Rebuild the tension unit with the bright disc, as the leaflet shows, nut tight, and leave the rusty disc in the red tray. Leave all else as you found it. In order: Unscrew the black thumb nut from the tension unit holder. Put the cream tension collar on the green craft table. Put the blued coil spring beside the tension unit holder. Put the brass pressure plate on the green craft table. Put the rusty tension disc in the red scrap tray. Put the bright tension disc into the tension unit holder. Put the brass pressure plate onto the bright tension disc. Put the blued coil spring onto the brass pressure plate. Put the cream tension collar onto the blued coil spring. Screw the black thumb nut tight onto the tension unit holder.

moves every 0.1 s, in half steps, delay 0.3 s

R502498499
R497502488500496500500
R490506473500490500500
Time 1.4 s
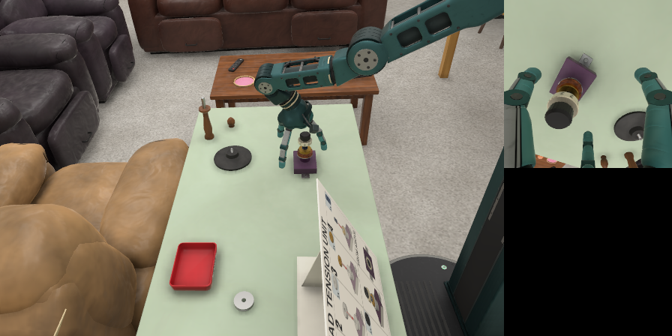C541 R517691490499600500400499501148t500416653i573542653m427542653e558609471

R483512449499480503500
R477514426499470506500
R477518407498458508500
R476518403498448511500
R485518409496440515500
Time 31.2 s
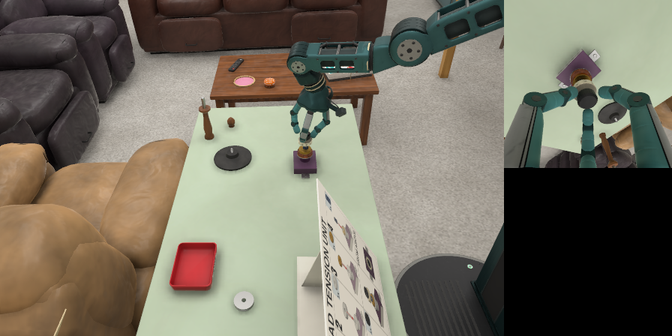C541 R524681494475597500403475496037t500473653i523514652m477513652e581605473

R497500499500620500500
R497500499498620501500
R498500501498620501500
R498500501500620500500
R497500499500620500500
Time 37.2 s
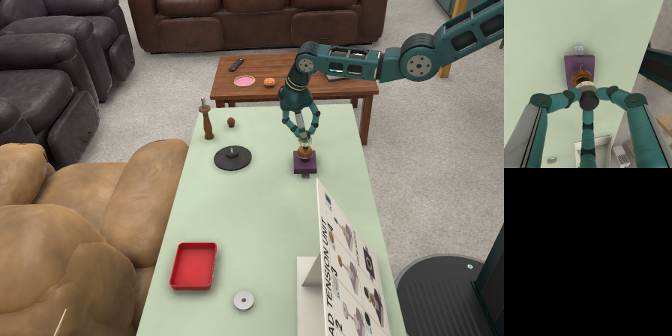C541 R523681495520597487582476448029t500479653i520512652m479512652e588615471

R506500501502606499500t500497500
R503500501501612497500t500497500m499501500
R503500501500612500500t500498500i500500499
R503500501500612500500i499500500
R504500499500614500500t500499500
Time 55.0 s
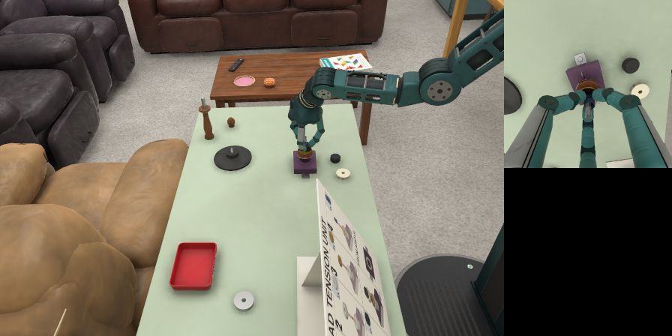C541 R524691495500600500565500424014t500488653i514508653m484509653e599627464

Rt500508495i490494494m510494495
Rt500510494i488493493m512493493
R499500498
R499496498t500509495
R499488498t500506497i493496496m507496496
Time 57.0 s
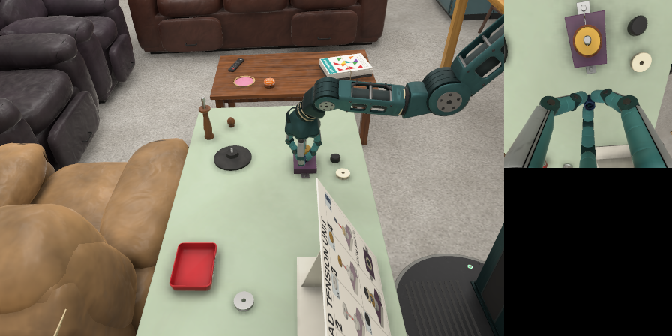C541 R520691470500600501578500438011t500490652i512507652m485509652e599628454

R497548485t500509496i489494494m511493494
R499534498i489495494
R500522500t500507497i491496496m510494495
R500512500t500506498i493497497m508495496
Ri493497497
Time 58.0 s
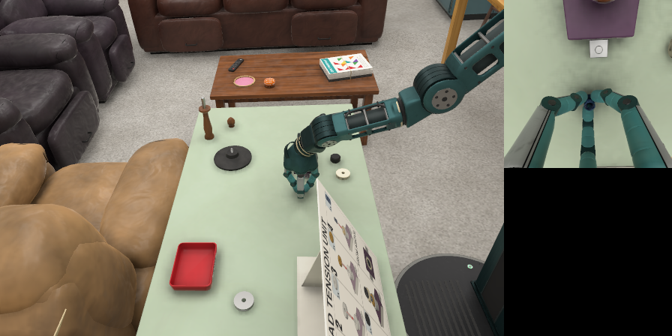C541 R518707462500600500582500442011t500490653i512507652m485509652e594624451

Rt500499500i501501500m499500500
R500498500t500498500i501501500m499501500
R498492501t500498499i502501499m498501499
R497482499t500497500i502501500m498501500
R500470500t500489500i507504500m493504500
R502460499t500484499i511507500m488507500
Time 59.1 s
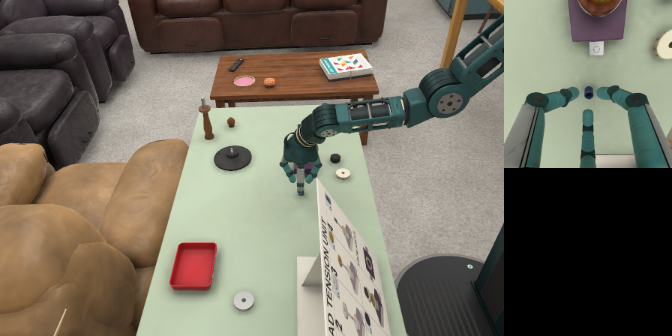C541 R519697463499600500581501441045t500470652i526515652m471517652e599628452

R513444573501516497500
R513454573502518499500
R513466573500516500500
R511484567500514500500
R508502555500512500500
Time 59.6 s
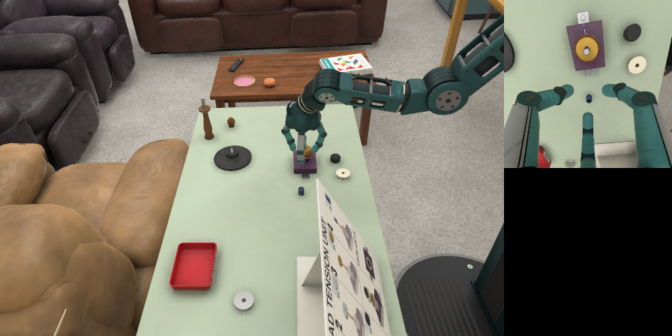C541 R521681480500600500573500432051t500467652i529517652m471517652e600628459

R505524537502508499500
R502544518
R501554504
R501556497500500500500
R501548497
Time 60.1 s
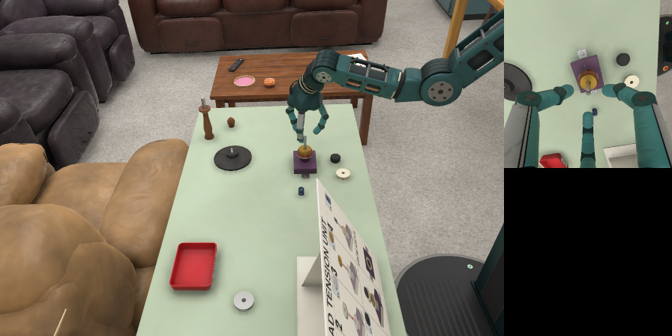C541 R524680494500600500566500424050t500467652i529517652m471517652e599627464

R500536500
R500520500
R500508500
hold
hold
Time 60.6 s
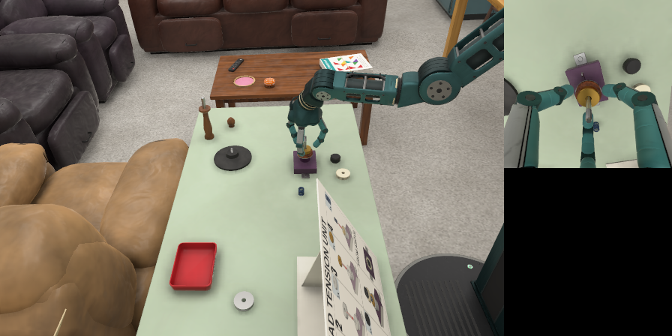C541 R524693494500600500565500424050t500467652i529517652m471517652e599627464

hold
Rt500504500i496497500m504498500
hold
Rt500504500m504498500
Rt500504500i496497500m504498500
Rt500504500i496498500m504498500
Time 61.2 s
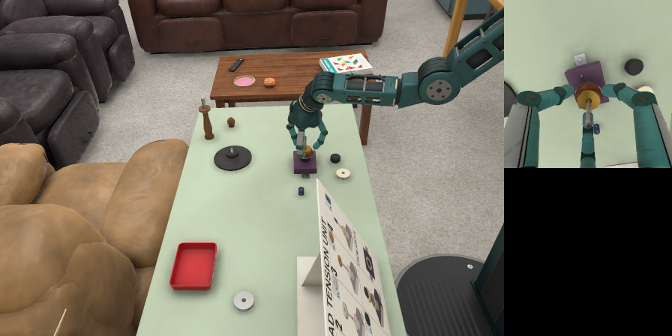C541 R524694494500600500565500424047t500468652i528516652m472516652e599627464

Rt500504500i496497500m504498500
Rt500504500i496497500m501499500
Rt500504501i499500500m499500500
Rt500504501
Rt500501500i496498499m504498499
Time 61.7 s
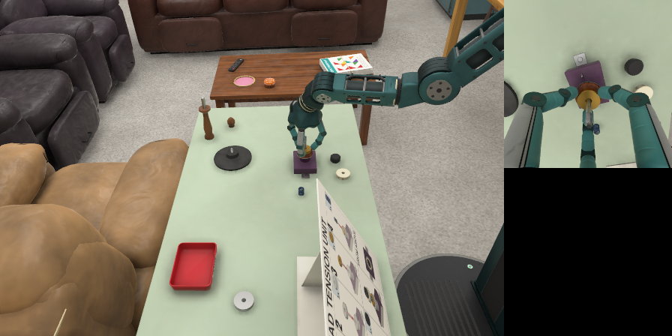C541 R524694494500600500565500424036t500474652i522513653m477513653e599627464

Rt500503498i491495497m509495497
Rt500506496i487493494m513493495
R500496500t500505497i491495496m509495497
R500486500
R500470500
R500452500
R500442500
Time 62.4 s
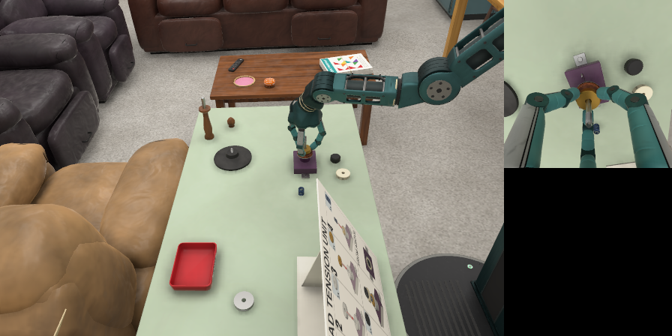C541 R524693494500600500565500424032t500477652i521512652m478513652e599627464

R500438500t500505498i490495496m509495496
R502448489500498500500t500506498i489494496m511494496
R506468472501492502500t500507497i488494495m512493495
R512492456501488502500i488494495
R517512446501488502500i488494495
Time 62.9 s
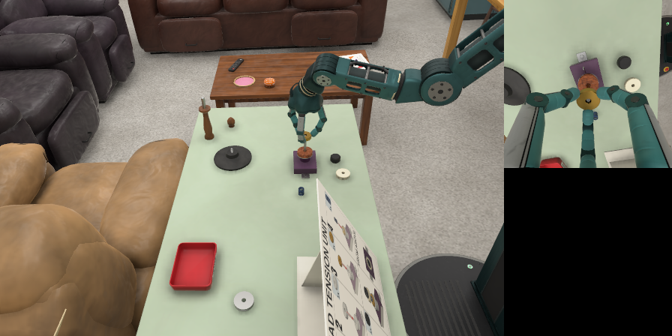C541 R524679494499600501566501425032t500477652i521512652m478513652e600627463

R523534437500486500500i488494495
R527552436499488498500
R530564440499488498500
R529570442499490498500
R528572448499492498500
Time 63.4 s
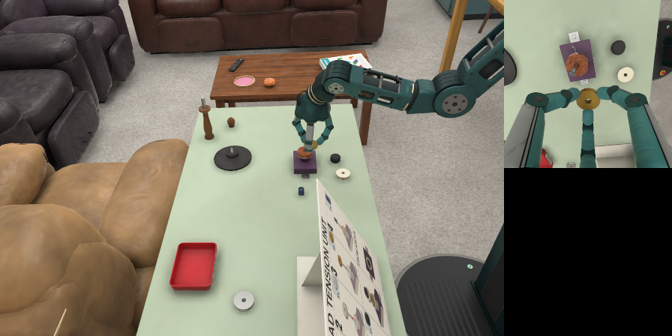C541 R528682481498600501573502432032t500477651i521512653m478513652e606632458

R525570457499494498500
R517562472
R508550487
R502534499
R498522501
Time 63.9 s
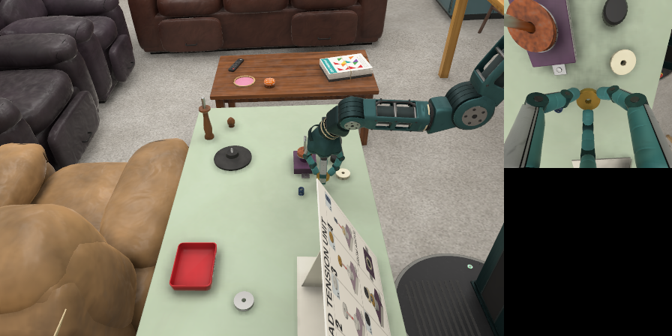C541 R535701467500600501578500438032t500477651i521512653m478513652e614637453

R500510500
R500502500
hold
hold
Rt500503499i494497498m506497498
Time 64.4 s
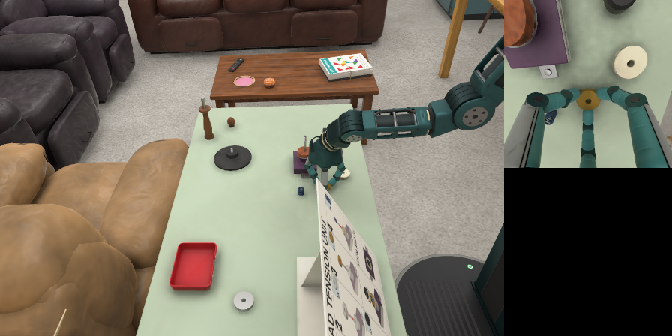C541 R536708467500600500578500438032t500477651i521512652m478513652e614637452

R500500500t500501500i500500501m501500500
R500498500t500499500i501500500m499500500
R500496500t500498500i502501500m499501500
R500488500i502501499m498501499
R499474503t500497500i502501500m498501500
R492454513t500491500i508505500m493504500
R483440528501502502500t500489500i510506500m492505500
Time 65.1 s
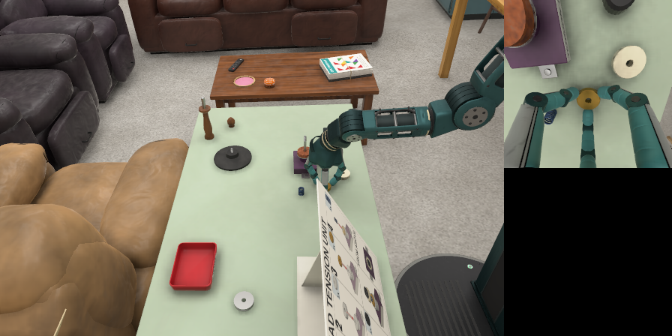C541 R536707467500600500578500438036t500475652i523513653m476514653e614637452

R474428541501506502500i508505500
R470424549500508500500
R468424557500508500500t500498501
R469430561500510500500
R474444565500514500500
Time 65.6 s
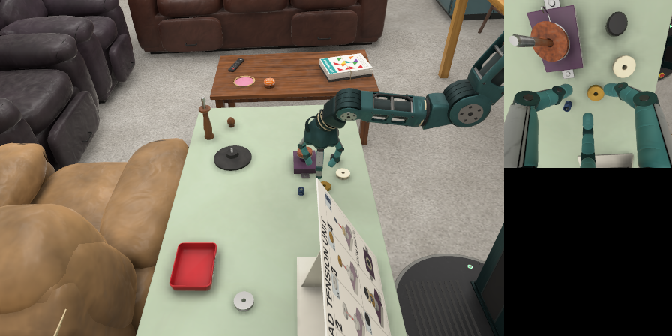C541 R531690475499600501576501435057t500463652i532519653m468519652e611635455

R479462562500514500500
R484486556499514498500
R489508545499514498500
R494536528
R498558508
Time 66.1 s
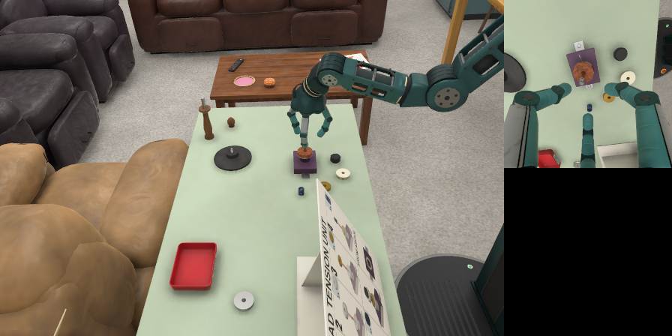C541 R525678489499600500569501428059t500462653i532519653m467519652e602630461

R502568499
R501562497
R500548500
R500532500
R500518500500500500500
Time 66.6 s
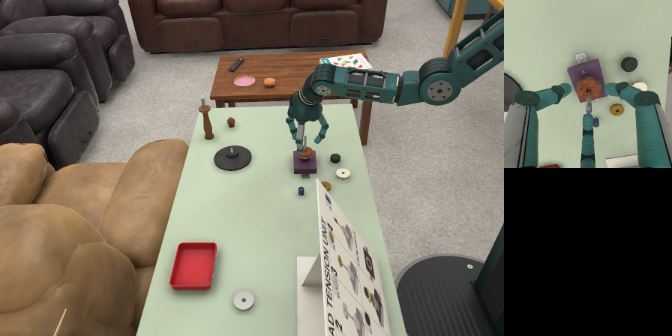C541 R524692494500600500565500424059t500462653i533519653m467519652e599627464

hold
hold
hold
Rt500506500i495497500m504498501
Rm504498501
Rt500506500m504498500
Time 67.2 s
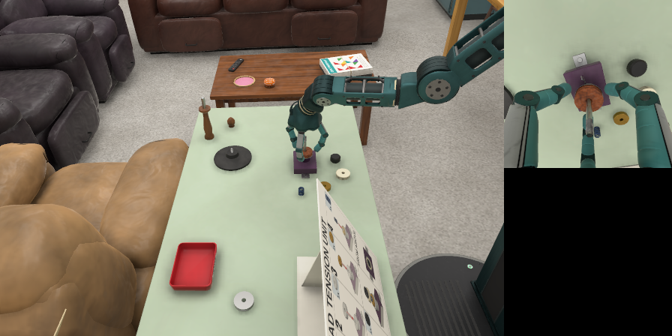C541 R524696494500600500565500424059t500462653i533519653m467519652e598626464

Rt500506500i495497500m505497500
Rt500506500i495497500m506497500
Rt500506500i495497500m505497500
Rt500501500i499499500m502499500
Rt500504498i495497498m505497498
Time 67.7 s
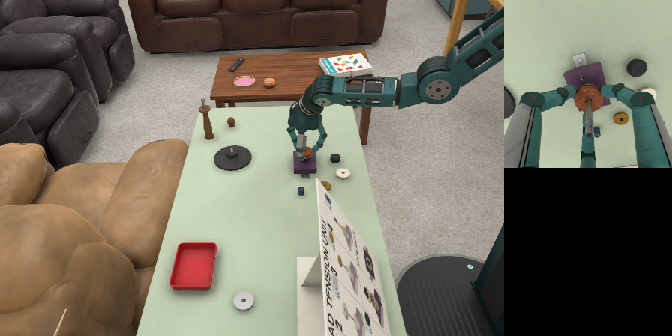C541 R524696494500600500565500424043t500471653i526515653m473516653e598626464

Rt500507497i491495496m510495496
Rt500510496i487493495m513493495
R500494500i488493495m512493495
R500486500
R500476500
R500464500
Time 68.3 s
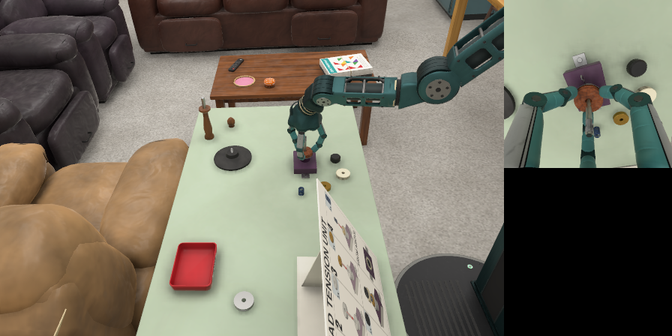C541 R524696494500600500565500424040t500473652i525514653m475515653e598626464

R500454500
R500450500
R500450500
R499450498
R502458484500498500500
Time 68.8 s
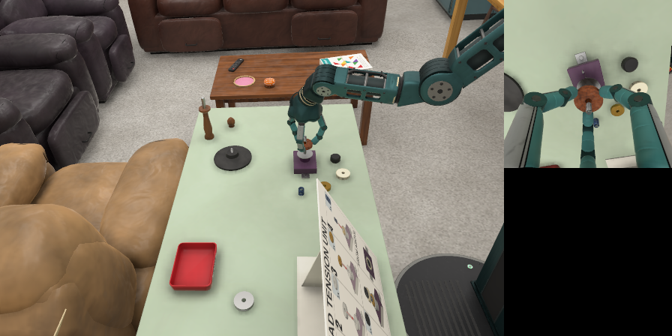C541 R524686494500600500565500424040t500473652i524514652m475515653e599627464

R504472459500490500500
R508492432502484499500
R509508412502478499500
R512522399500474500500
R510532395498472501500
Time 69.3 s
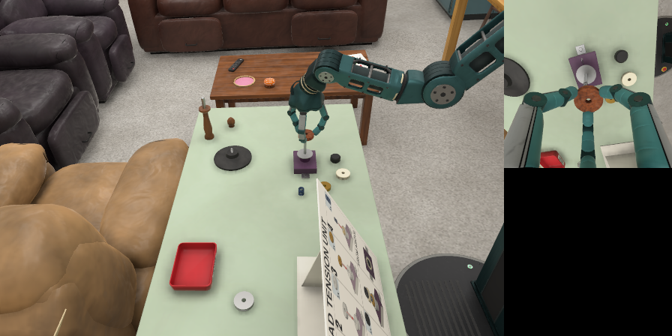C541 R524677487499600501570501429039t500473652i524514652m475515653e601629460

R510538395499470498500
R511542397499468498500
R509546398499470498500
R509548398498472501500
R507544406498476501500
